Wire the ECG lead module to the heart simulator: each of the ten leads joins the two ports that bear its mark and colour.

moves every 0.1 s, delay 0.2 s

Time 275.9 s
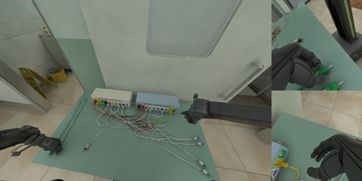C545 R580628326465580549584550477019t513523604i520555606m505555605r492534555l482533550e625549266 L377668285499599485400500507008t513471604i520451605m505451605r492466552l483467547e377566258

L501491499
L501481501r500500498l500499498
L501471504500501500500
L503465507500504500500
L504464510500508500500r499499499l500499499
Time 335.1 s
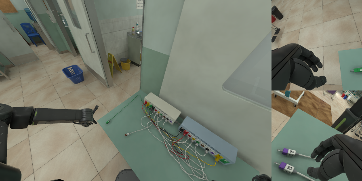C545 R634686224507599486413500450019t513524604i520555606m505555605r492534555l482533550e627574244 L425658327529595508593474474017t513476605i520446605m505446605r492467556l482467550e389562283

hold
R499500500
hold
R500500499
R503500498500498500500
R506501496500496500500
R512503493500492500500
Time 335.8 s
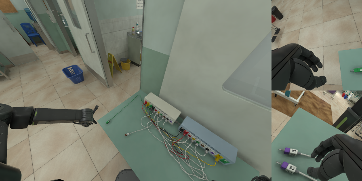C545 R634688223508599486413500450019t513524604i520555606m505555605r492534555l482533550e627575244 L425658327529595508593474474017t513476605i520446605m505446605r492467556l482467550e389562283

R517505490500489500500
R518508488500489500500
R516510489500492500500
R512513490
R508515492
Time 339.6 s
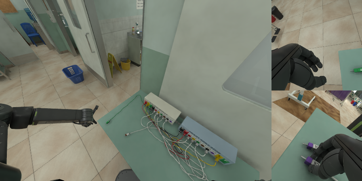C545 R643698218509599487421500439008t513529604i520549605m505549605r492534552l483533546e620591244 L425658327529595508593474474017t513476605i520446605m505446605r492467556l482467550e389562283

R499486501500499500500r500500498l500500498
R497475503
R492466508500497499500
R485463516501494499500r500501498l500501499e523445497
R476467526502490499500e519449494
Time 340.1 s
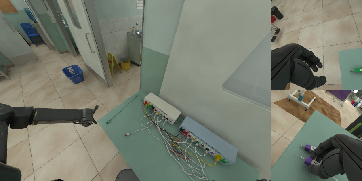C545 R642693219510599487421500438008t513528604i520549605m505549605r492534549l482533544e622586244 L425658327529595508593474474017t513476605i520446605m505446605r492467556l482467550e389562283

R468476537503484499500
R463485546503480498500
R460492550504477497500
R459496552504476497500
R458498553504475497500
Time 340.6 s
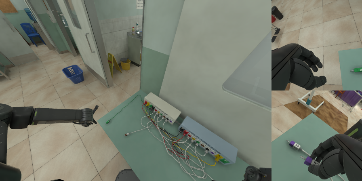C545 R631683233514599492435503424008t513528604i520549605m505549605r492535548l482534543e629567244 L425658327529595508593474474017t513476605i520446605m505446605r492467556l482467550e389562283

R458499554505474498500
R458499554505474498500
R458499554505474498500
R458499554505474498500
R458499554505474498500e484514538
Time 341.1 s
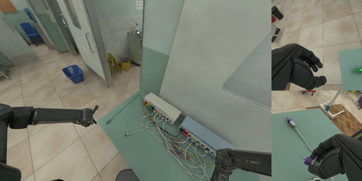C545 R617682252518598502462509408008t513528604i520549605m505549605r492535548l482534543e628568250 L425658327529595508593474474017t513476605i520446605m505446605r492467556l482467550e389562283

R458499554505474499500e481514541
R457499554505474499500
R458499553505475500500
R458499553505475500500
R458499553505475500500
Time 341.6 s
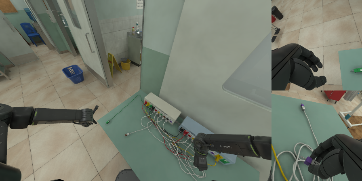C545 R601682273517598514495515401008t513528604i520549605m505549605r492535548l482534543e622574264 L425658327529595508593474474017t513476605i520446605m505446605r492467556l482467550e389562283

R458499553505474500500
R458499554505474501500
R458499553505474501500
R459499552505475502500
R459499552505475502500e464505533
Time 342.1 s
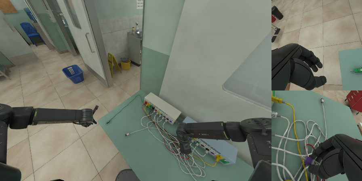C545 R585682295509596525528521406008t513528604i520549605m505550605r492535548l482534543e612579278 L425658327529595508593474474017t513476605i520446605m505446605r492467556l482467550e389562283

R460499553505475502500
R462501552504475502500
R467504550504477502500
R476509544503481502500
R486515536503486502500
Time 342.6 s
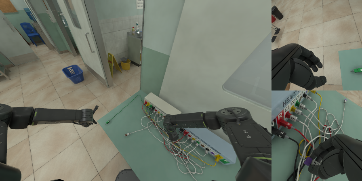C545 R570682315498595531557527422008t512528604i520548605m505550605r492535548l482534543e599581290 L425658327529595508593474474017t513476605i520446605m505446605r492467556l482467550e389562282

R496517526
R501516516502496501500
R504511509
R503506503501499500500
hold
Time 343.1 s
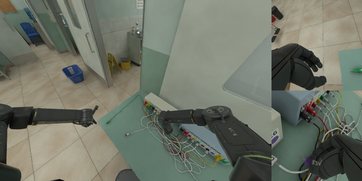C545 R565688328491594533567530433008t512529604i520548605m505550605r492535548l482534543e589585295 L425658327529595508593474474017t513476605i520446605m505446605r492467556l482467550e389562282

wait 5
R501499499
hold
hold
hold
R504500503500502501500
R508501507499504501500t504516494i498491496r500501499l500501499
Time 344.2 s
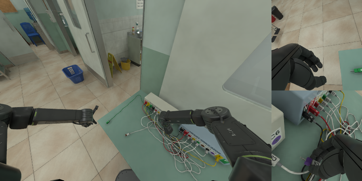C545 R566689328491594533568530433008t512529604i520548605m505550605r492535548l482534543e588586295 L425658327529595508593474474017t513476605i520446605m505446605r492467556l482467550e389562282

R516502515499507502500
R522502521499509502500
R524502523499509502500
R523502521499507501500
R518501517
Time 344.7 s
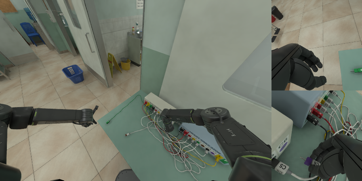C545 R571690333492594533562531428008t512529604i520548605m505550605r492535547l482535542e587587295 L425658327529595508593474474017t513476605i520446605m505446605r492467556l482467550e389562282

R514500513
R510499509500501500500
R507499506
hold
hold
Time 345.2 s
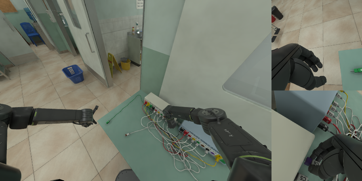C545 R577690339493594532559530425008t512528604i520548605m505550605r492535547l482535542e585589295 L425658327529595508593474474017t513476605i520446605m505446605r492467556l482467550e389562282

hold
hold
R501500500500502501500t505521492i498489496m499490495l500500501
R502500501500503501500t507534481i496481492m499483491r499500501
R503499502499505501500t509542470i495476487m499478486
R504499504499506501500t510543470m499478486r500501500
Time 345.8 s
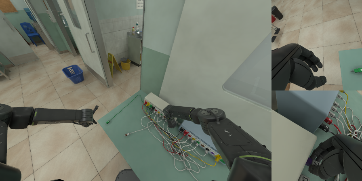C545 R577690340492595532558530424008t512529604i520548605m505550605r492535547l482535543e585589295 L425658327529595508593474474017t513476605i520446605m505446605r492467556l482467550e389562283

R504499505499506502500t510543469i495475486m500477486
R504500505499506502500l500500499
R505500505499505501500m499477485
R506500506499505501500
R507500507
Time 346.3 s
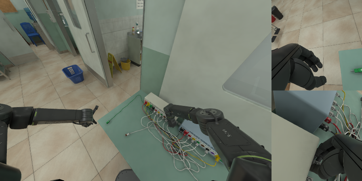C545 R578690341493595531552530420006t511530603i520548605m505550605r492536547l481535543e583590295 L426658327529595508593474474017t513476605i520446605m505446605r492467556l482467550e389562283

R507500507
hold
hold
R504499504
hold
